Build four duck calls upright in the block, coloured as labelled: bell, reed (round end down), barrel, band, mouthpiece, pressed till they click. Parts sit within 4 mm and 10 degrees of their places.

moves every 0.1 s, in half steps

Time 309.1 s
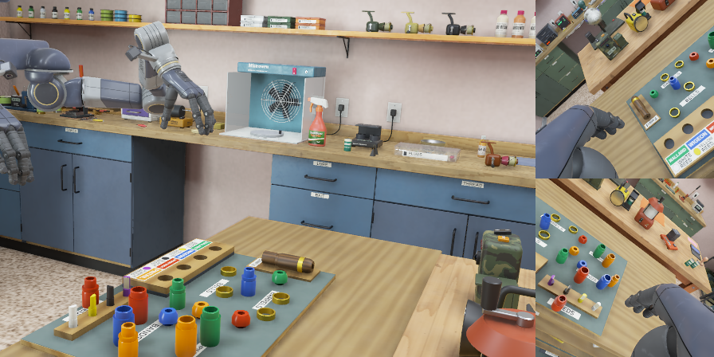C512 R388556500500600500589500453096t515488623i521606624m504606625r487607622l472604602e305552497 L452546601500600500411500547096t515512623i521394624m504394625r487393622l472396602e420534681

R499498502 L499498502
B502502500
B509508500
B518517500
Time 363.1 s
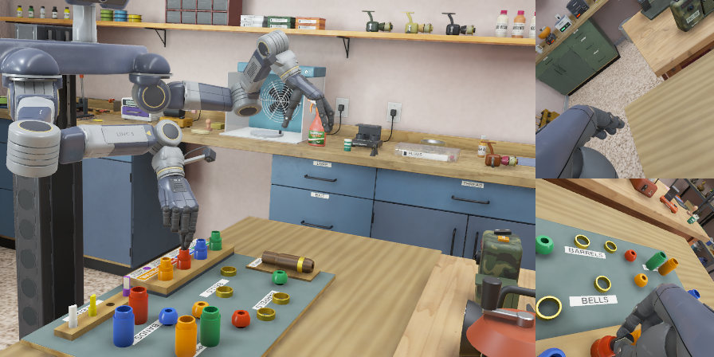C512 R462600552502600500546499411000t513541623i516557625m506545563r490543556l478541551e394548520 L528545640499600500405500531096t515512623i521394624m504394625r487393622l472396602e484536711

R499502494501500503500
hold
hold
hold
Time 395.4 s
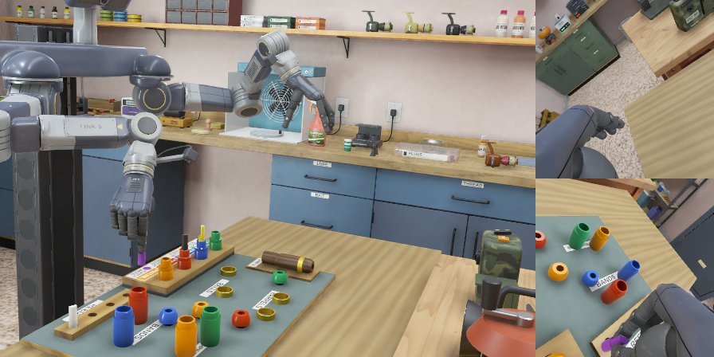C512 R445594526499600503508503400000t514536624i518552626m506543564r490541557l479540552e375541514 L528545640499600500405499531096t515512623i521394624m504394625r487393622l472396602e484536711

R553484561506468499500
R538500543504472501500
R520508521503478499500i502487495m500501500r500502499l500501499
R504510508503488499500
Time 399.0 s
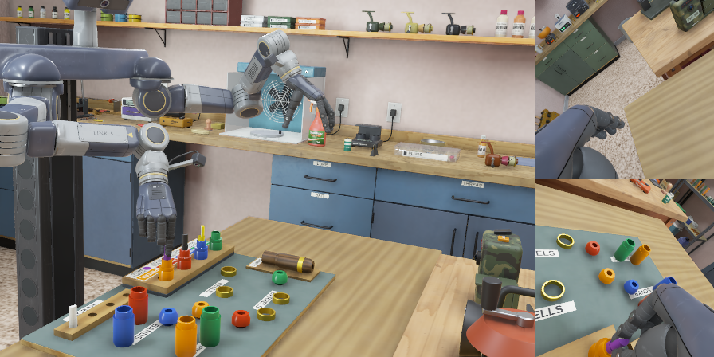C512 R454600534505600500529499404000t512534625i520548625m506545563r490543556l478542551e380543515 L529545640499600500405499531096t515512623i521394624m504394625r487393622l472396602e484537711

hold
R499496502t503510497i499493497
R499492502t500501500i500499500
R499492502t500498500i500501501
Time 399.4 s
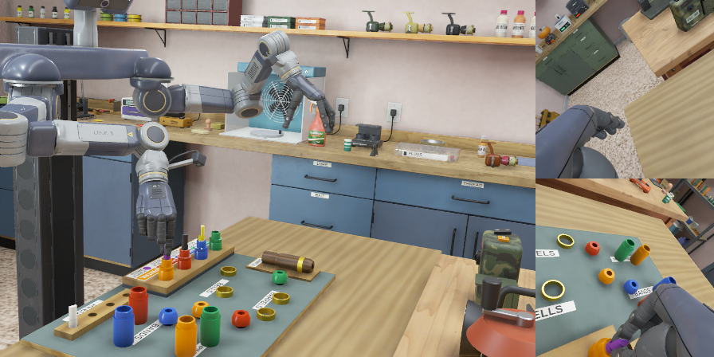C512 R455600534504600501529499404000t512532625i519548625m506545563r490543556l478542551e380543515 L529546640499600500405499531096t515512623i521394624m504394625r487393622l472396602e484537711

R497494501t500498500i500503501
Rt501497499i501504501
Rt501494499i500509501m500499502r500499502l500499501
Rt502493499i498514500m500499506r500498504l500499504
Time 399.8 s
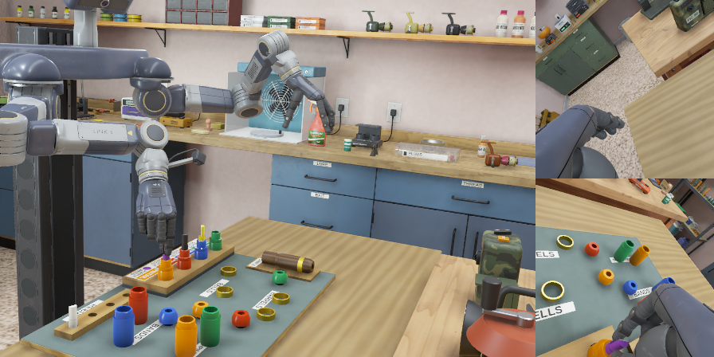C512 R454599534505600501530499404005t512529625i520553626m506545563r490543556l478541551e380543515 L529545640499600500405499531096t515512623i521394624m504394625r487393622l472396602e484537711

Rt502495500i497511500r500497505l500499503
Rt502500500i497507499m500500506r500499506l501499505
Rt501504500i497502500m500500506
Rt501505500r500501503l500500503
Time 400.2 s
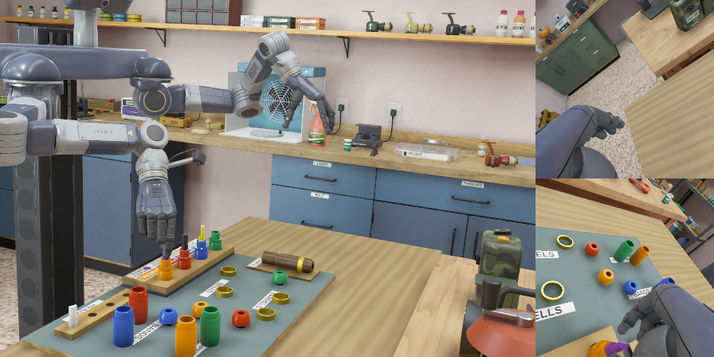C512 R454599534505600501529499404013t514526624i516564625m506544571r490541563l478540556e380543515 L529546640499600500405499531096t515512623i521394624m504394625r487393622l472396602e484537711

Rm500500502r500500502l500500502
R499490502t501500500i499502500m500500501r500500502
R499472502t500499500
R497446498500496500500r500499501l501500501e498466499
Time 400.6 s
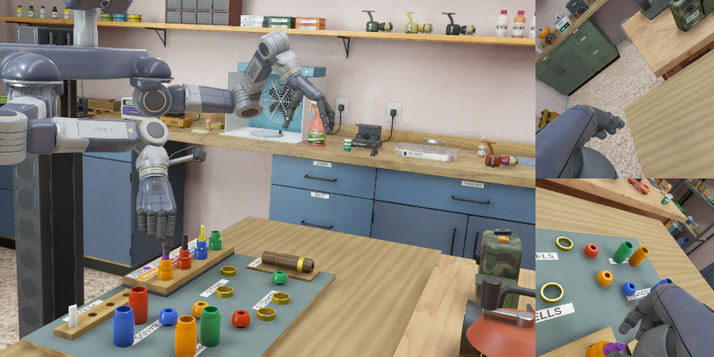C512 R454597534505600501529499404012t515528624i515565626m506544574r490541565l478540558e380542514 L529546640499600500405499531096t515512623i521394624m504394625r487393622l472396602e484537711

R495418494499490502500r500499501e485452497 Le501502498
R487408484499486502500e469454496
R478416468500484500500l500499501e449458497
R469442447502484501500
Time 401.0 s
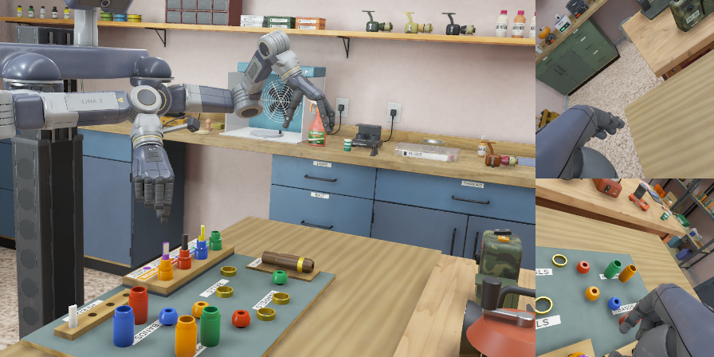C512 R452579530504600500538499408012t515528624i515566626m506544574r490540566l479540559e373532513 L529545640499600500405499531096t515512623i521394624m504394625r487393622l472396602e484536711

R458474430501484503500
R453504419499484502500
R451526416499484502500e404528509
R450542417499484502500e412530515
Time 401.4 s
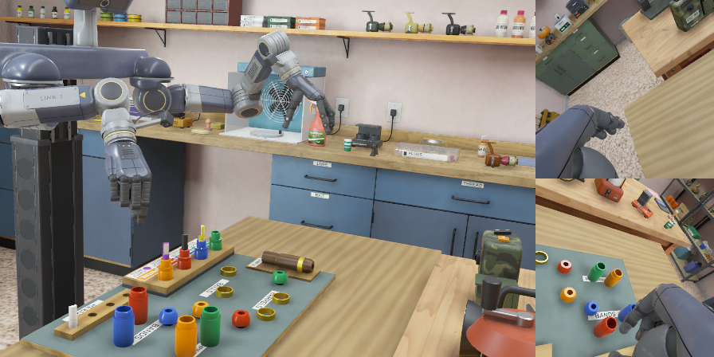C512 R443578513502600501549500413012t515528624i515566626m506544574r490540566l479539560e352534514 L529546640499600500405499531096t515512623i521394624m504394625r487393622l472396602e484537711

R451550420499484502500e423538520
R453556424500482500500e433544524
R456560426498482499500e444542525
R458564427497484501500e455536523
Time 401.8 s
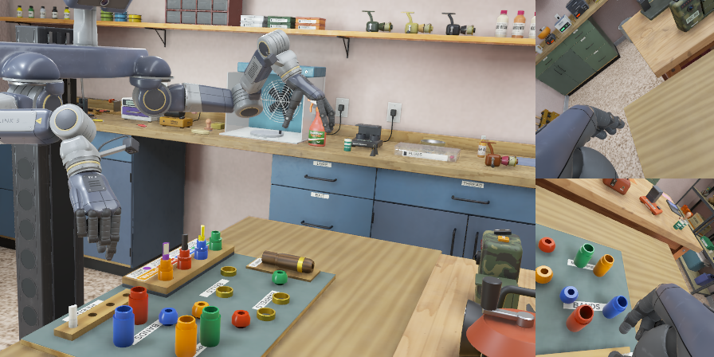C512 R433590496501600501560500420012t515528624i515566626m506544574r490540566l479539560e337543519 L529545640499600500405499531096t515512623i521394624m504394625r487393622l472396602e484536711

R458566430499484502500e465532519
R465556442499484502500
R474540460499488502500
R484520477497492501500
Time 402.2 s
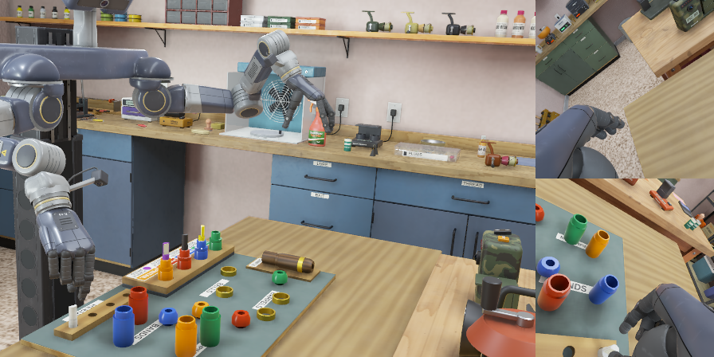C512 R425602483500600501569501427012t515528624i515566626m506544574r490540566l479539560e331549523 L529546639499600500405499531096t515512623i521394624m504394625r487393622l472396602e484537711

hold
R497500501
R499498502500500500500
hold
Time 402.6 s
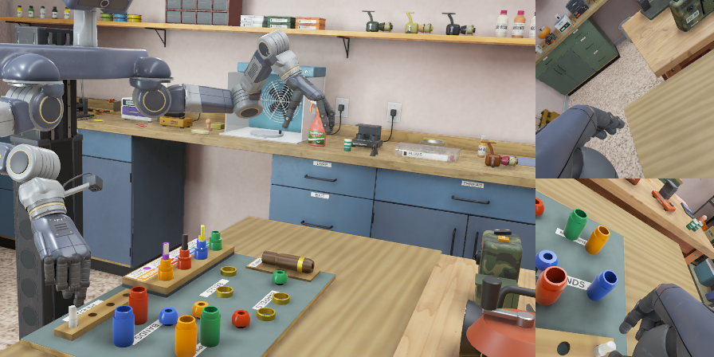C512 R424604482500600500570500428012t515528624i515566626m506544574r490540566l479539560e330550523 L529546640499600500405499531096t515512623i521394624m504394625r487393622l472396602e484537711

hold
R499514504500498500500
R499528504t500504500i501494500
R499534502500498500500t500505500
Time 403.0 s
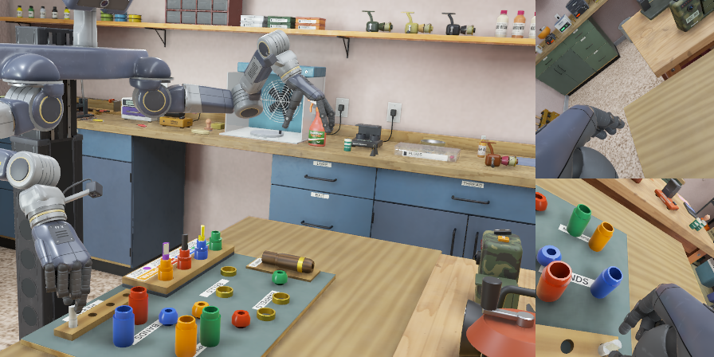C512 R425608482500600500571500429009t515529624i515563626m506544574r490540566l479539560e330552524 L529546640499600500405499531096t515512623i521394624m504394625r487393622l472396602e484537711

R499532502500498500500i501493500e503516502
R499520502t500504500i501493500e502508501
R499506502t500504500i501494500e500502500
Rt500504500i501493500e501498498
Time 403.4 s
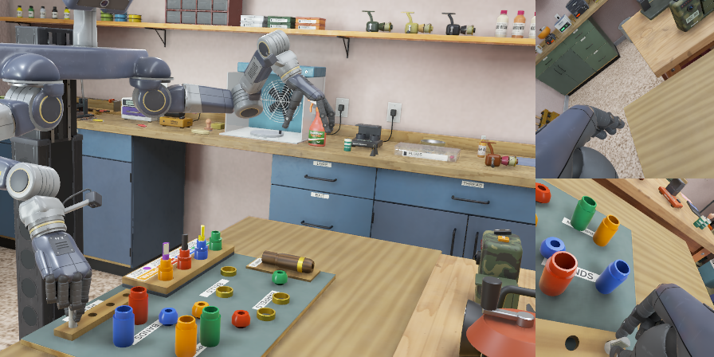C512 R425612482500600500571500430000t515534624i517556626m506544574r490540566l479539560e331554524 L529546639499600500405499531096t515512623i521394624m504394625r487393622l472396602e484537711

Rt500504500i500494499
Rt500501500i500497499
Rt501507498i501493497m500500499r500500499l500500499
Rt501512495i502488495m500500497r500500497l501500497
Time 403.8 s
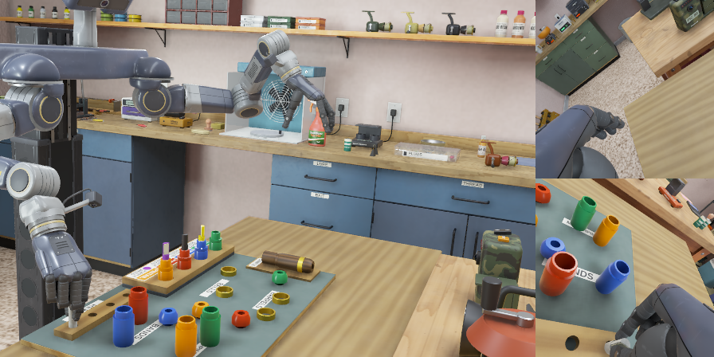C512 R425611482500600500571500430000t515535625i516553626m506544574r490540566l478539559e331553524 L529546639499600500405499531096t515512623i521394624m504394625r487393622l472396602e484537711

Rt502515494i503486494
Rt501514495m500500497r500500497l501501497
Ri502486495m500500497r500500497l501501497
Rm500500497r500500497
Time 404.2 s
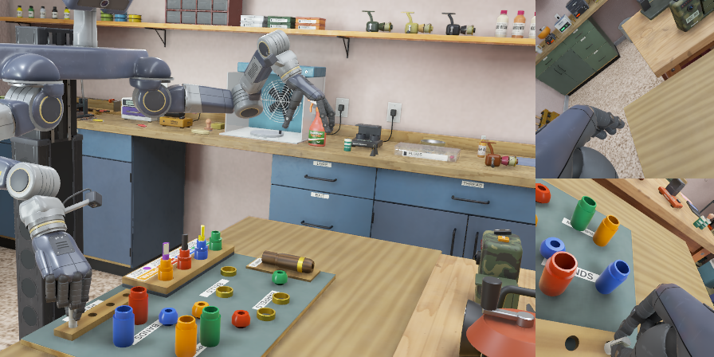C512 R425611482500600500571500430000t515537624i517553626m506544569r490540562l479540555e331553524 L529546639499600500405499531096t515512623i521394624m504394625r487393622l472396602e484537711

Rm500500497r500500497l500500498
R499496502t502513496i503485494m500500497r500500497l500500498
R499480502500498500500
R499462504m500500497r500501498l500501498
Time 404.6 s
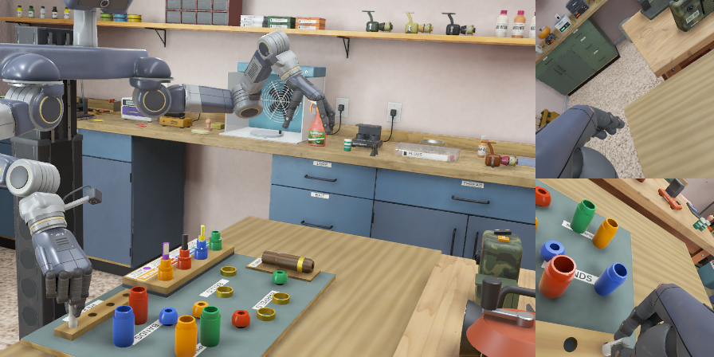C512 R425609482500600500572500430000t515536624i518552626m506544566r490540559l479540553e331553524 L529546639499600500405499531096t515512623i521394624m504394625r487393622l472396602e484537711

R505440518500496500500
R515422535498492499500e501458491
R528426555498490499500t503514495m500501498r499501499l500501499e508456488
R537440574500490500500
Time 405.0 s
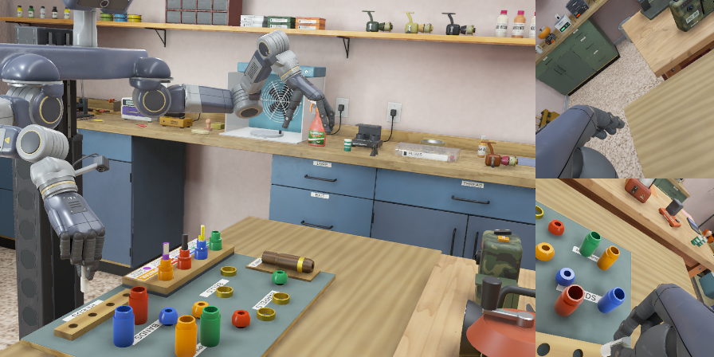C512 R429594491500600499576499435000t515536624i518552626m506545563r490541557l478541552e330545522 L529546640499600500405499531096t515512623i521394624m504394625r487393622l472396602e484537711

R540452586500488500500
R543462590500488500500i501486494r500501499e531476483
R544470591500490500500e541476479
R545476594500490500500e551482479
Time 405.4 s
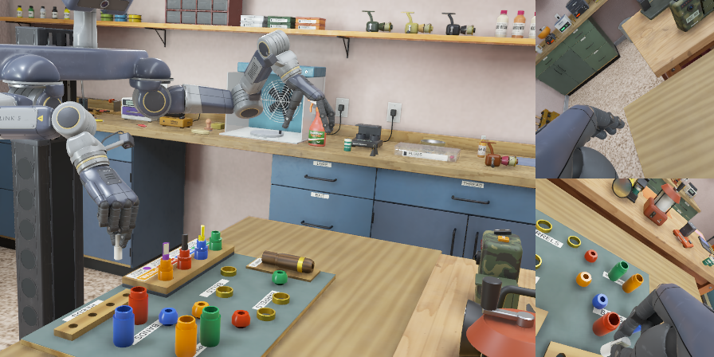C512 R439586510500600499581499441000t515536624i518553626m506545563r490542556l478542551e337540519 L529546640499600500405499531096t515512623i521394624m504394625r487393622l472396602e484537711

R546482595500490500500e564486478
R546484595500490500500e568488479
R544486595500488500500e575488483
R545486594500488500500e585486486
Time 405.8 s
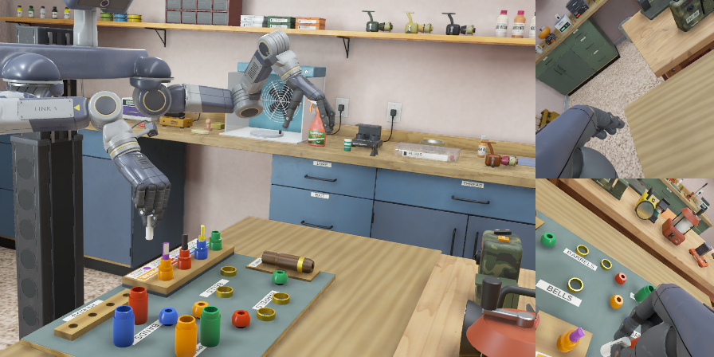C512 R449583531500600498585499448000t515536624i518553626m506545563r490542556l478542551e351537514 L529546640499600500405499531096t515512623i521394624m504394625r487393622l472396602e484536711

R546490595500490500500e594488490
R545492597500490500500e600488496
R544494595500488500500e601490504
R545494594500488500500e603486512
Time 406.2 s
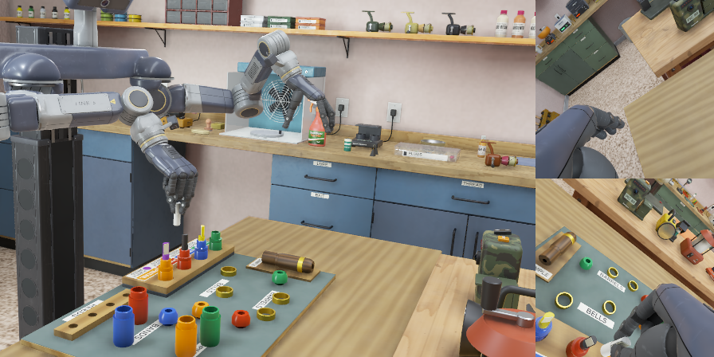C512 R460582552500600498589499455000t515536624i518553626m506545563r490542556l478542551e372534513 L529546640499600500405499531096t515512623i521394624m504394625r487393622l472396602e484537711

R545498594500490500500e604490518
R545502597500490500500e607496528
R545508594500490500500t504514495r500501499e603502534
R541518592500490500500e595506541
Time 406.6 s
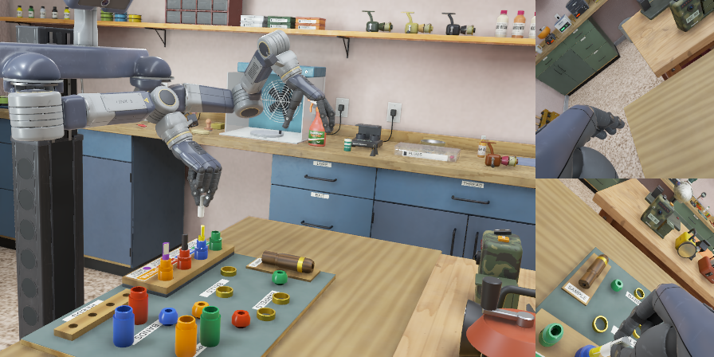C512 R470583573500600498593500462000t516536624i518553626m506545563r490542556l478542551e395532519 L529545640499600500405499531096t515512623i521394624m504394625r487393622l472396602e484536711

R538530582500490500500e581512541
R531540568500490500500e563520536
R519540542499492497500
R506536519499492497500
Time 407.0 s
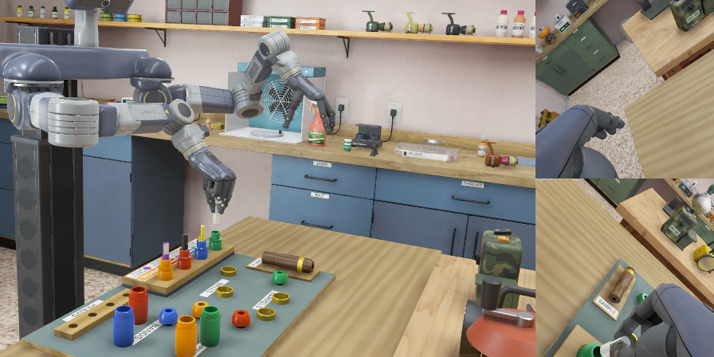C512 R476591585500600497595499469000t516536624i518553626m506545563r490543556l478542551e410536527 L529546640499600500405499531096t515512623i521394624m504394625r487393622l472396602e484537711

R498522506
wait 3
R498498499
hold
R498498496
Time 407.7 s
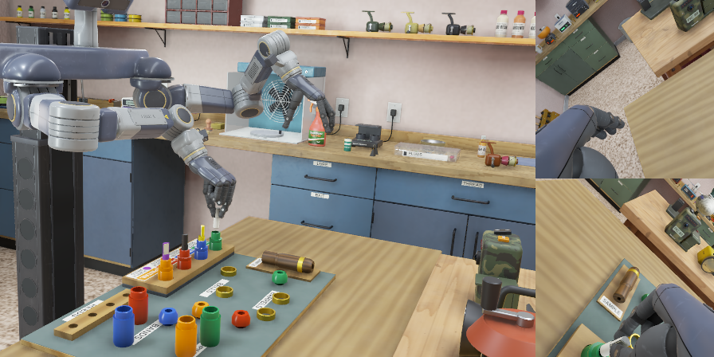C512 R476593586500600497595499470000t516536624i518553626m506545563r490543556l478542551e410538527 L529546640499600500405499531096t515512623i521394624m504394625r487393622l472396602e484537711

hold
hold
hold
R496498499
R495498497501500496500
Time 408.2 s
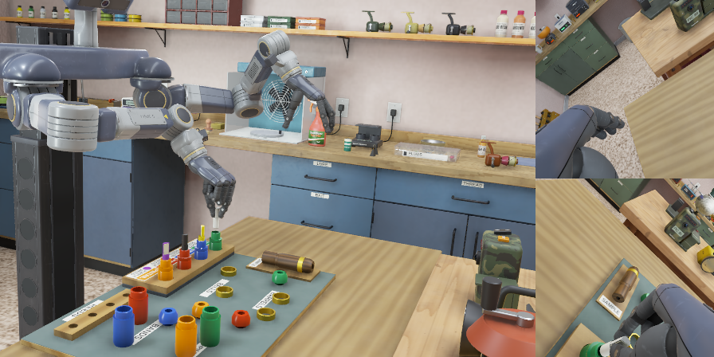C512 R476593585500600497595499470000t516536624i518553626m506545563r490543556l478542551e409538527 L529546640499600500405499531096t515512623i521394624m504394625r487393622l472396602e484537711

R495500497
R497506498499500497500
R498508499
R497510501
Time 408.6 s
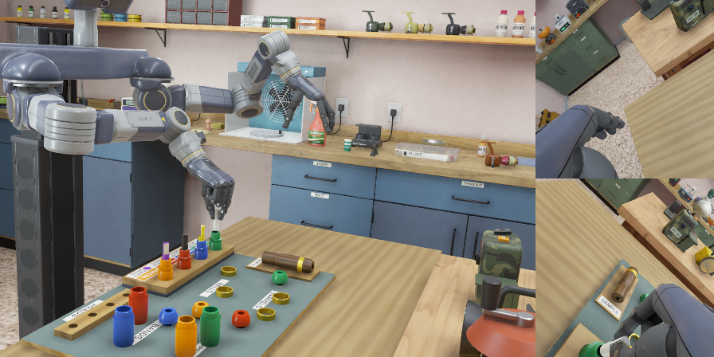C512 R476595585503600497595497470000t516536624i518553626m506545563r490543556l478542551e409539526 L529546640499600500405499531096t515512623i521394624m504394625r487393622l472396602e484537711

R497510501
R497510501
R497508501
R497508501
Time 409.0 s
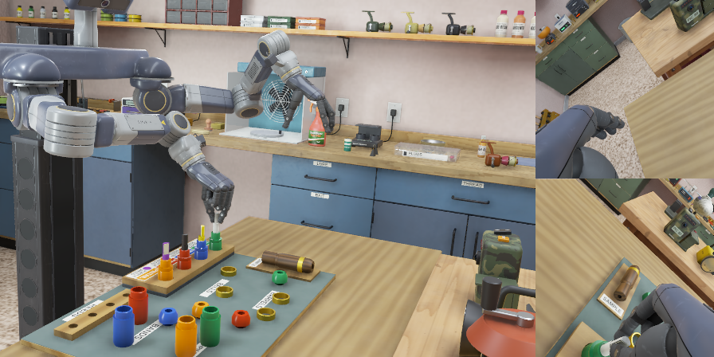C512 R476597585503600497595496470000t516536624i518553626m506545563r490543556l478542551e409540526 L529546640499600500405499531096t515512623i521394624m504394625r487393622l472396602e484537711

R497510501
R497512501
R497514501
R498514499
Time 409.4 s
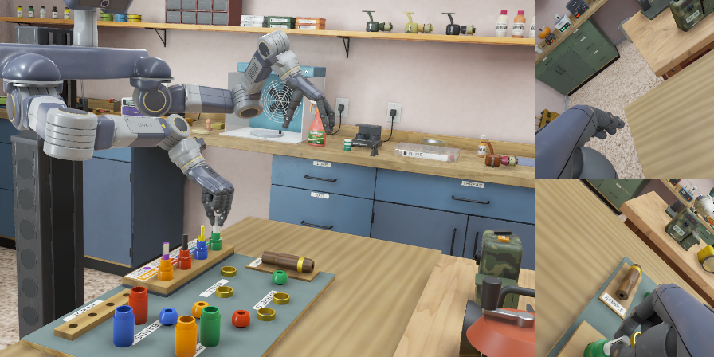C512 R476599585503600497595496470000t516537624i518553626m506545563r490543556l478542551e409541526 L529546640499600500405499531096t515512623i521394624m504394625r487393622l472396602e484537711

R498514499
R496514499e500502500
R496514499e500502500
R497514501e500508500
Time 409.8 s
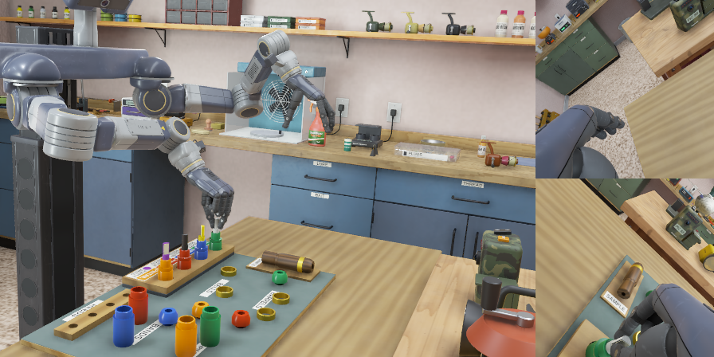C512 R476600585503600497595496470000t516537624i518553626m506545563r490543556l478542551e409542526 L529546640499600500405499531096t515512623i521394624m504394625r487393622l472396602e484537711

R497518501e500510500
R498522499e500510500
R498526499t501513496e500512500
R497530498e498514499
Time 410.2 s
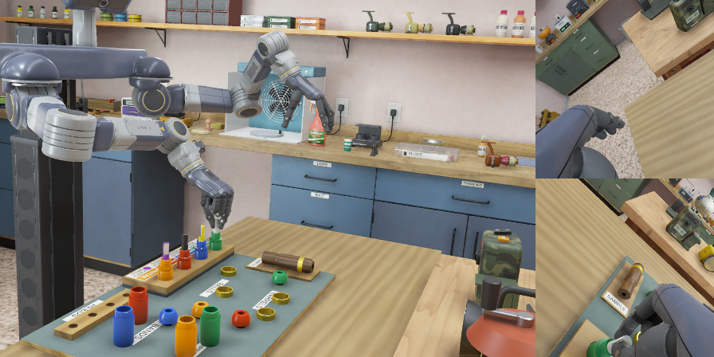C512 R476600585504600497595496470000t515538623i517554626m506545563r490543556l478542551e409542526 L528545640499600500405500531096t515512623i521394624m504394625r487393622l472396602e484537711

R497534498e501518503
R498538496e502516504
R501502498500500500500
R501502496
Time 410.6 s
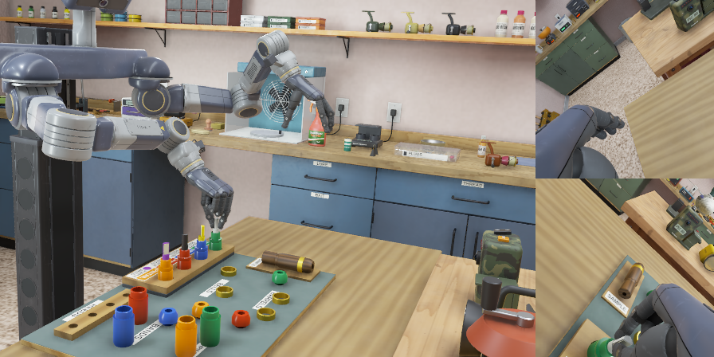C512 R476600585503600498595496470000t514538623i517554626m506545563r490543556l478542551e409542526 L529546640499600500405499531096t515512623i521394624m504394625r487393622l472396602e484537711

R501504496500500500500
R494504498
hold
hold
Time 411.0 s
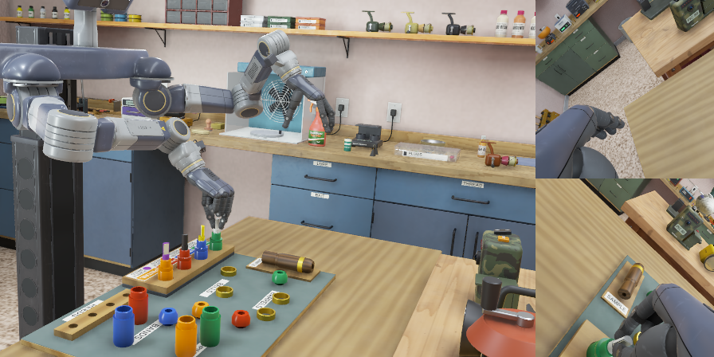C512 R476600585503600497595496470000t514538623i518554626m506545563r490543556l478542551e409542526 L529545640499600500405499531096t515512623i521394624m504394625r487393622l472396602e484537711

R497502498t502511497
R497498498t501505499i500493498
R497492498t500499500i500501500
R497492498t500499500i500502500
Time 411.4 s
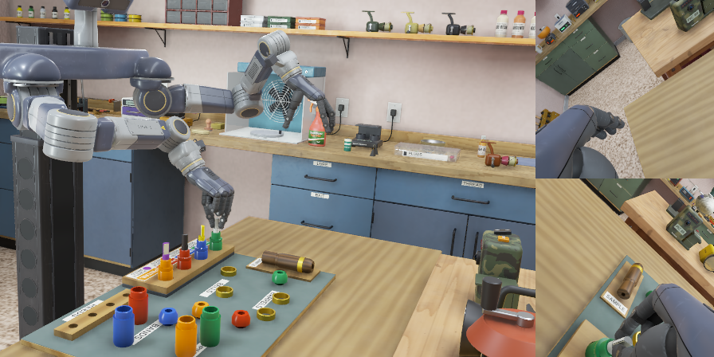C512 R476600585503600497595496470000t514537624i517555626m506545563r490543556l478542551e408542526 L529546640499600500405499531096t515512623i521394624m504394625r487393622l472396602e484537711

Rt500498500i500503500
Rt500497500i500503500
R497498501t501491500i499510499m500499503r500499502l500499501
Rm500500504r500499504l501497503
